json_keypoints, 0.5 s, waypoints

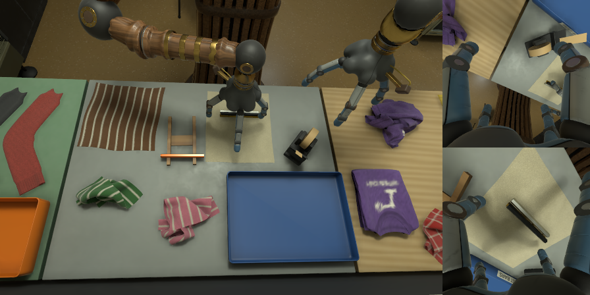R 458 -20 55, 1 0 -100, 0 100 0, 170, tips 0 -94 179, 146 0 157, 0 95 179, -140 0 163. L 460 288 219, 0 -1 -100, 97 -26 0, 195, tips 0 110 179, 110 0 179, 0 -110 179, -110 0 179. Base. Camera 890 -125 800, -37 7 -93, 1 100 7
{"right": {"points": [456.8, -19.1, 174.7, 458.7, -114.5, 55.1, 458.3, 75.2, 54.2], "thumb": [0.0, -94.4, 179.2], "index": [145.9, 0.0, 157.5], "middle": [0.1, 94.8, 179.0], "ring": [-140.0, 0.0, 162.8]}, "left": {"points": [460.4, 288.4, 338.8, 564.3, 259.6, 218.9, 356.2, 315.5, 218.8], "thumb": [0.0, 109.7, 178.8], "index": [109.8, 0.0, 178.8], "middle": [0.0, -109.8, 178.8], "ring": [-109.8, 0.0, 178.8]}, "base": [0.0, 0.0, 0.000]}

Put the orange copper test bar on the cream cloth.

{"right": {"points": [582.2, -171.4, 177.1, 588.4, -266.6, 57.3, 585.1, -76.4, 57.0], "thumb": [0.0, -95.2, 179.3], "index": [145.8, 0.0, 158.3], "middle": [0.1, 95.2, 178.9], "ring": [-145.7, 0.0, 157.1]}, "left": {"points": [460.5, 287.6, 339.0, 564.4, 258.9, 219.0, 356.3, 314.8, 219.0]}}
